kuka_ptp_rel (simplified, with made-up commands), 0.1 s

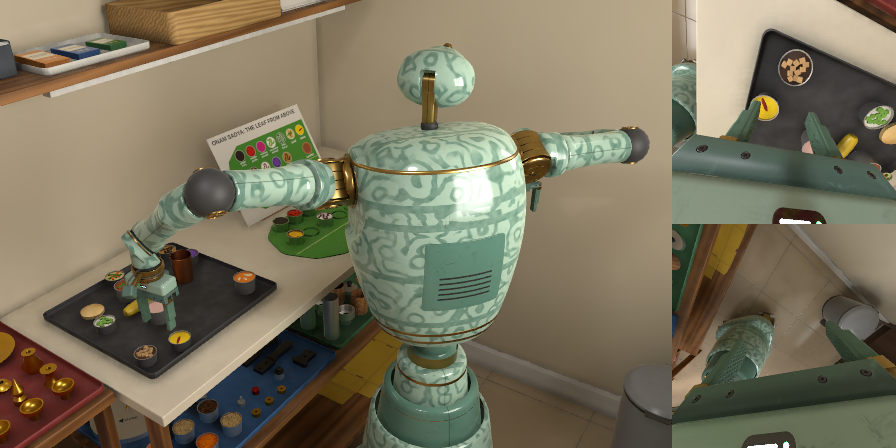R joints 36 87 -44 128 107 -95 69, 339 -389 92, 0 0 -100, 0 -100 0, 110. L joints 67 131 -102 105 120 -60 -59, 91 642 89, 0 -1 -100, 67 74 -1, 63. Torso joints 304. Base. Camera -1211 535 994, 85 -21 -47, -25 -97 -3

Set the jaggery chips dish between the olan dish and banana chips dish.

R: PTP_REL {A1 0.03, A2 -0.07, A3 0.01, A4 0.00, A5 0.02, A6 -0.11, A7 0.08}
L: PTP_REL {A1 1.15, A2 -0.21, A3 -1.08, A4 -2.81, A5 1.32, A6 -0.66, A7 -3.15}
